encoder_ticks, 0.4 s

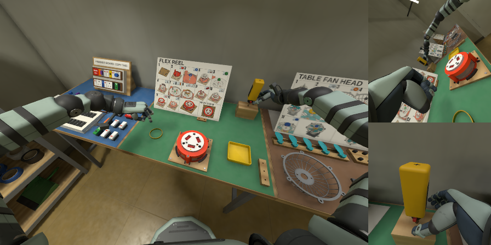R joints 125 59 47 72 29 -9 -16, 661 -429 124, 41 53 -74, 79 -61 1, 66, tips 12 1 105, 18 79 105, 3 79 105, -10 79 102. L joints 123 52 56 97 12 -44 -91, 511 119 147, 7 -42 -91, -14 89 -42, 0, tips 17 -37 67, 15 -40 104, 5 -37 62, -9 -34 55. Torso joints 638. Base. Camera 134 -6 520, 69 -4 -72, -6 -100 0
3474,2721,2577,2869,2377,1948,1871,66,12,1,105,18,79,105,3,79,105,-10,79,102,3451,2644,2686,3154,2188,1551,1016,0,17,-37,67,15,-40,104,5,-37,62,-9,-34,55,638,0,0,2048

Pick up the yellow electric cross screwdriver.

3528,2548,2490,2702,2494,1770,1720,59,12,3,104,18,74,105,4,75,105,-10,75,102,3451,2643,2686,3154,2187,1551,1016,0,17,-37,67,14,-41,105,5,-36,63,-9,-34,55,638,0,0,2048
